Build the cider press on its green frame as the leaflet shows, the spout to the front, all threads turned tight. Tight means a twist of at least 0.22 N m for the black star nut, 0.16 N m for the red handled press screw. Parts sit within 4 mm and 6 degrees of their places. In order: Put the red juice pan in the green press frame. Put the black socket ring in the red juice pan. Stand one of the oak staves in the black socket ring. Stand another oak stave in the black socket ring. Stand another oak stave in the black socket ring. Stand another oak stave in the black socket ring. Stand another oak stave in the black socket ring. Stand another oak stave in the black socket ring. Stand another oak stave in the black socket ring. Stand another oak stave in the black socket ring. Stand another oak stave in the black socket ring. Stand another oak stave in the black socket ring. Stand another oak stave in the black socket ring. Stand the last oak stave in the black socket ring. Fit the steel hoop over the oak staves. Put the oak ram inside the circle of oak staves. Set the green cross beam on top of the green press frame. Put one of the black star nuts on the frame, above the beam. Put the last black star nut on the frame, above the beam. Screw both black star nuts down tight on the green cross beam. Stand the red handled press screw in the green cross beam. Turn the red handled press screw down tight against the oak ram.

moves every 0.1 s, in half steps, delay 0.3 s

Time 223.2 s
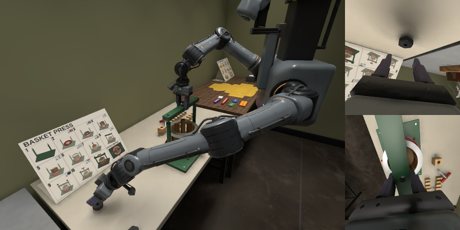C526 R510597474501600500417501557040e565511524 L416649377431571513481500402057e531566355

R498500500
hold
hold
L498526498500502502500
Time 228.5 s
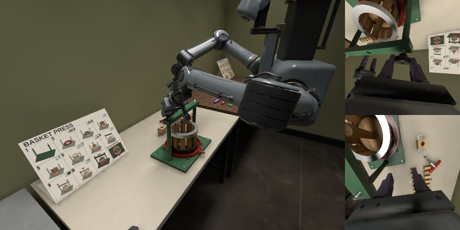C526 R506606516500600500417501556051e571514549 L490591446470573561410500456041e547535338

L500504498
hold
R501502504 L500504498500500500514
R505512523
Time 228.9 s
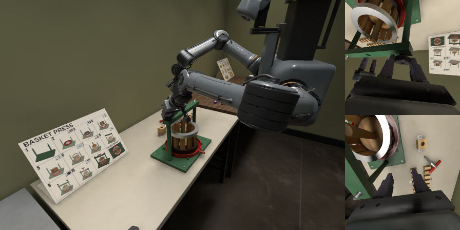C526 R506606516500600500417501556051e571514549 L490593446470573561410500456041e546536338

R512522548 L499500496498500500516
R517534572e518524554 L504482483498500498500
R521540588e521540569 L511464465498500498500
R524544595e527540570 L513490436491502498500
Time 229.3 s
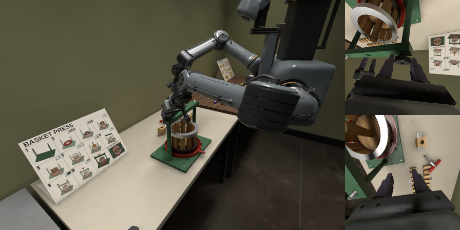C526 R507608520500600500417501556051e571514550 L490593446470573561410500456051e546536338

R524544595e530540565 L512526414487504495500
R524544595e531540559 L511546406485502495500
R522540592e531532549 L510548404485502495500
R519534578e527528539 L512548403482504494500
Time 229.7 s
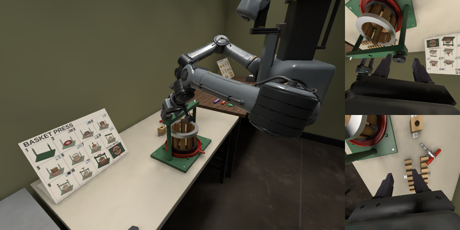C526 R511615536500600499417501556051e576521564 L492589438471576559410500457057e551536333

R514526558e519532533 L512546403482504494500
R507514531e510522518 L510546404485502495500
L510548402485502495500
L510548402482504494500
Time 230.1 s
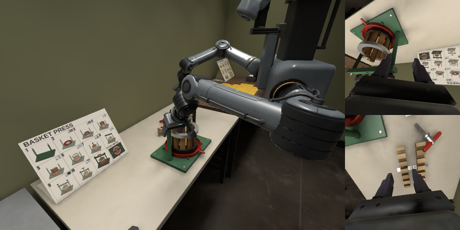C526 R516625557501600499417501556051e583529575 L495601414477584549409498460057e560542325

R500500498 L510546404482504494500
L511546406484502493500
L510548404484502493500
L500550404482504494500
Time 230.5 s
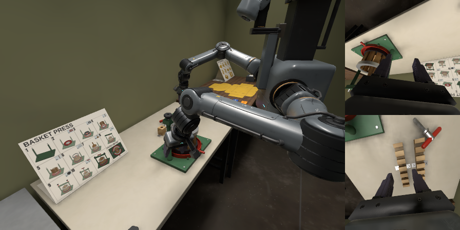C526 R517626560500600499417501556051e584532577 L497611393481590539407497462057e567549319

L486552407480504494500
L466552417480504494500e474482514
L447550425480504492500e449470527
L430544439480504494500e429472542
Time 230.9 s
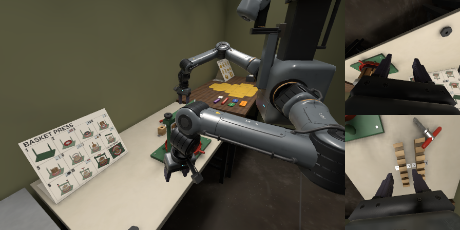C526 R517626559501600499417501556051e584532577 L498622372487595529406498465057e572553317

L417546456482504494500e414476557
L409544468484502493500e403484574
L406540473485502495500e400500587
L407538477485504495500e404516596
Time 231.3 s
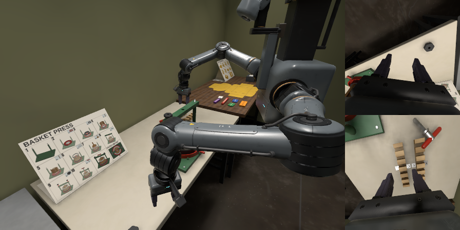C526 R517626559500600500417501556051e584532577 L486633356493599516405498468057e562549322

L412540480485504495500
L438548489489502496500
R500500502 L467554497494502499500e460548553
L487540499e485536524
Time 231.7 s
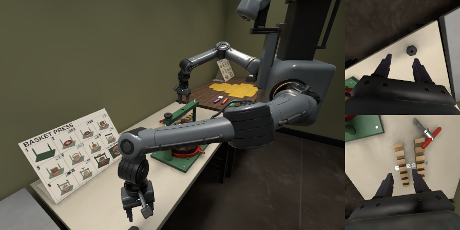C526 R517626559501600500417501556051e584532577 L466642350499600505404500471057e540549341

hold
L496500501
hold
hold
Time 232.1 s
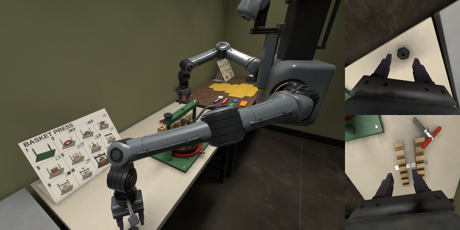C526 R517626560501600500417501556051e584532577 L460651349500600501404501472057e530557355

hold
hold
hold
hold
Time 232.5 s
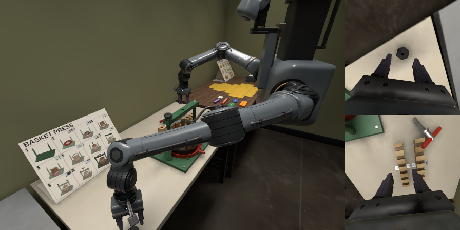C526 R517626560501600500417501556051e584532577 L460651349500600500404500472057e530557355

R502500500 L500518500
L500534498
L502542500
L500542500500498500500
L500542498
L500538498
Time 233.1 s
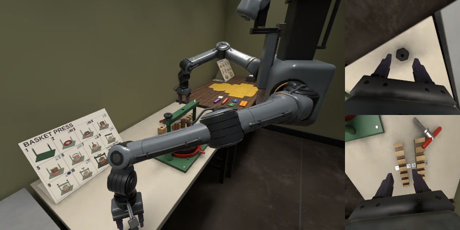C526 R517626559500600499417501556051e584532577 L460653348500600501404500472057e530560356

L500522500
hold
hold
L500500498498500500460
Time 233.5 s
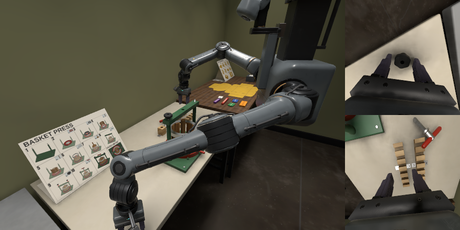C526 R517626560500600500417501556051e584532577 L460664348500600501404500471057e529566358

L500500500498500500460
L500500500500500500460
hold
hold
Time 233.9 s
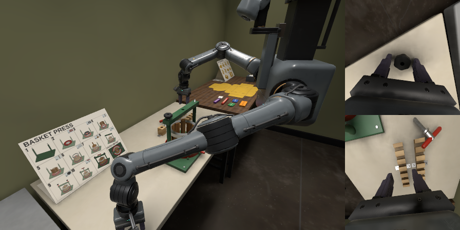C526 R517626560500600500417501556051e584532577 L460664348500600500404500471057e529566359

L500500500500500500460
L500496502500500500490
L503468503500500500490
L510438508500498500490
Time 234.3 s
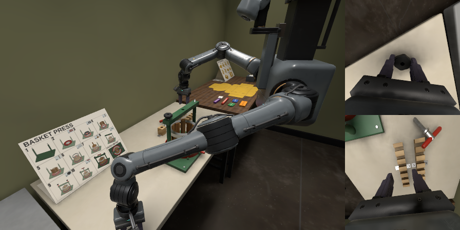C526 R517626560500600500417501556051e584532577 L460664348500600500404500471042e529566359

L527422523500496500500
L545420539500496500500
L553420548502494498500
R500500502 L554420550502494498500e536454458
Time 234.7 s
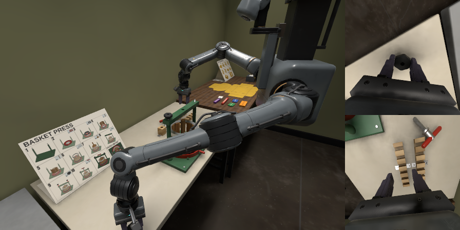C526 R517626560500600500417501556051e584532578 L461657349500600500404500471042e530561355

L551418548500494498500e535458464
L553418548500494498500e529454475
L555420548502492498500e529446482
L554422550502492498500e526444488
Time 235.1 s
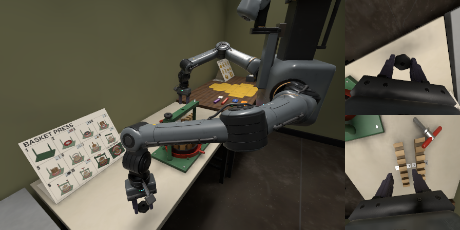C526 R517626560501600499417501556051e584532577 L471640359499600500406499467041e540550341

L552424554500492498500e522448495
L552428561500494498500e519448502
L551436569502494498500e513446512
L547442578502492498500e505444523
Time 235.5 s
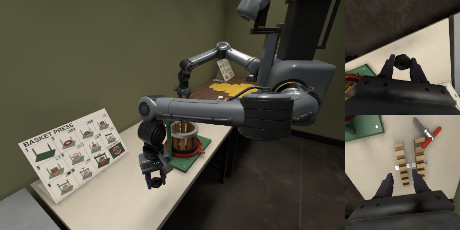C526 R517626560500600499417501556051e584532577 L483622369499600500408499462041e547539336

L543454587500492498500e497442535
L541464596500492498500e490450541
L536474601502492498500e481462547
L532480602502494498500e476468552
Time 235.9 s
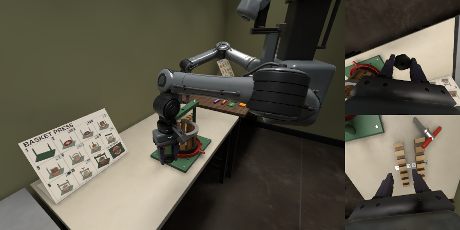C526 R517626560501600499417501556051e584532577 L493607384499600500410499457041e550528338

L530484604502494500500e481460563
L530486604500494500500e482460567
L530486602500494498500e478470568
L530484604502494500500e476478571
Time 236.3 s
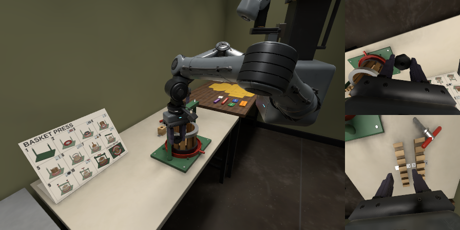C526 R517626560501600500417501556051e584532577 L501601405500600500412500452041e546518348

L530486604502492500500e479482572
L530486602502492500500e481484576
L530484602502494500500
L530484602500494500500
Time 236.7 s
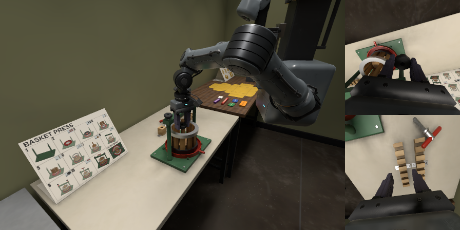C526 R517626560501600500417501556051e584532577 L508598428500600500415499448041e542511364

L530484602500494500500
L530486604502494500500e498490588
L528484602502494500500e505490589
L530484602500494500500e507494591
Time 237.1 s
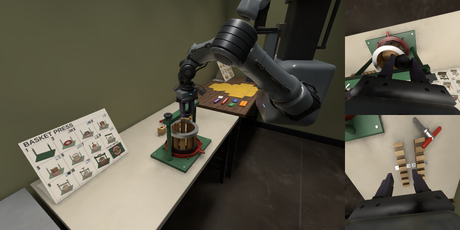C526 R517626560501600500417501556051e584532577 L514595448500600500417500444041e538508381

L530486602500494500500e511498592
L530486602502494500500e518500592
L530484602502494500500e532492593
L529486598500494500500e544490593
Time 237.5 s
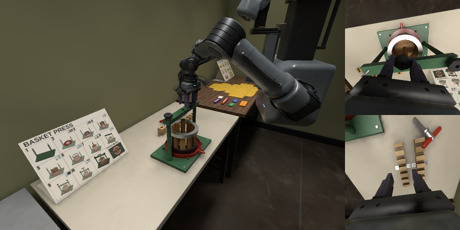C526 R517626560501600500417501556051e584532577 L521591473500600500420500439041e539506402

L523502579500494502500e532502575
L516516556e515514550
L508514527e503512524
Le501504506
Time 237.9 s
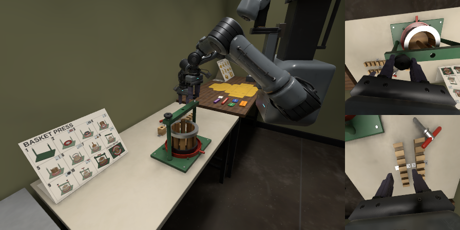C526 R517626560501600500417501556051e584532577 L528588496500600499423500436041e545505423

hold
hold
L500510500498500498500
L500520500495500497500
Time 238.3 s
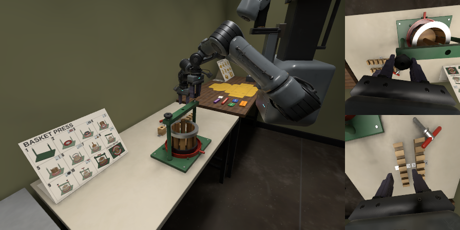C526 R517626560500600500417501556051e584532577 L530590503500600500424500435041e548507430

L500524500
L500522500
L500514498
hold
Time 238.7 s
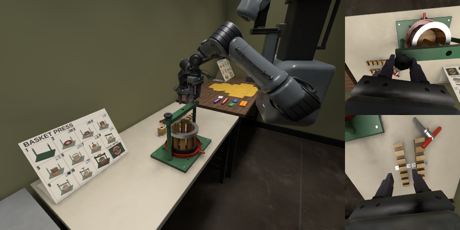C526 R517626560500600500417501556051e584532577 L530592503501600498424499435041e547508431

hold
L498504500500500500514
hold
hold
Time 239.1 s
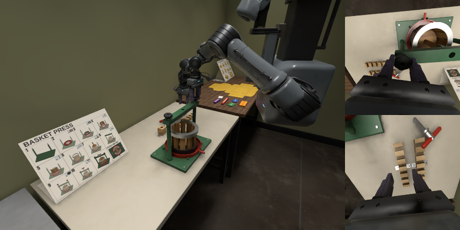C526 R517626560500600500417501556051e584532577 L530595503501600498424499435042e546510431

hold
hold
hold
L500490500
L500470500
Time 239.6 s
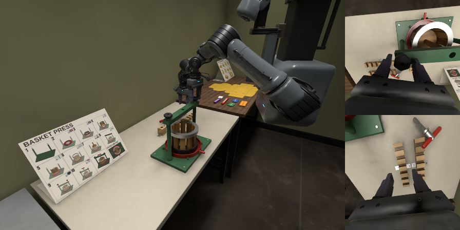C526 R517626560501600500417501556051e584532577 L530595503501600498424499435056e546510432

L491456494
L474456483
L462464477502498502500
L462474475504500501500
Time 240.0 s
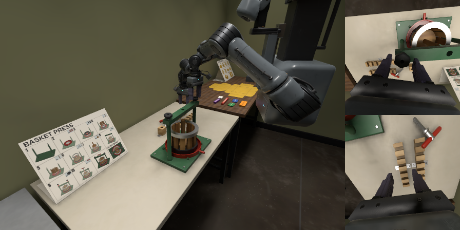C526 R517626560500600500417501556051e584532577 L530591503501600498424500435056e547509431

L473484481
L488494492500500500500
hold
hold
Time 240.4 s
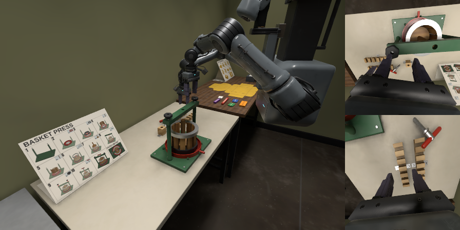C526 R517626560500600499417501556051e584532577 L523584499500600500424500434056e548505427

hold
B500500505
B500500519
B500500537
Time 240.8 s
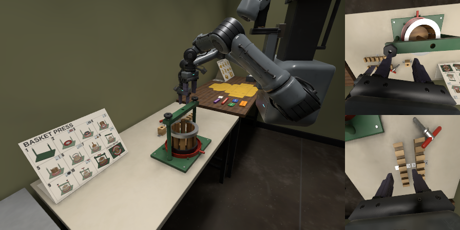C526 R517626560500600500417501556051e584532577 L522584498501600500424500435056e548505426

B500500548
B500500549
B500500538
L502500502 B500500520
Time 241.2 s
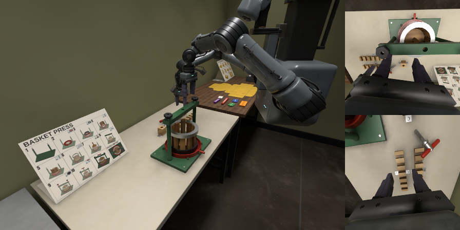C526 R511626554501600500414501552051e577532575 L520584492501600500428500430056e549505422

hold
hold
hold
hold
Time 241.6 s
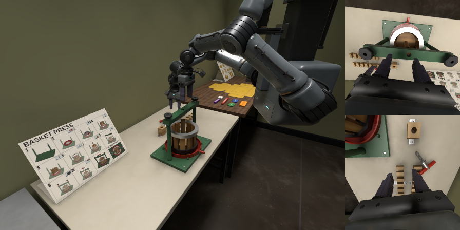C526 R500626538501600500409501541051e564532568 L516584478501600500437500422056e553505413

R507472492500498500505 L489500486500492500500
R513442485 L477500470500484500500
R516420478500498500500 L468500454500476500500
R519410475500496500500 L459500443500472500500e494496464
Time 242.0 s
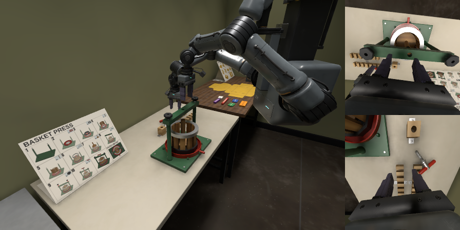C526 R501626539501600500409501542051e564532568 L516584479500600500437500422056e553505413

R524406470500496500500e526442488 L456498438500470500500e501490467
R531410465500496500500e528432480 L456498440500468500500e497496468
R539418453e531430475 L456500438500468500500
R547432443500496498500e528444480 L454500438498468502500
